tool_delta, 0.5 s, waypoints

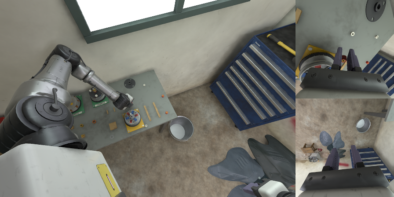R 329 471 -108, 0 100 1, -44 -1 90, 35. L -133 812 352, 9 92 39, 64 -36 68, 17. Base. Head 54 65. Camera 899, 0 91 42, 100 0 0

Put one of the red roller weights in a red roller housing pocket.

R500500500 L492492448466520555498 B500500500
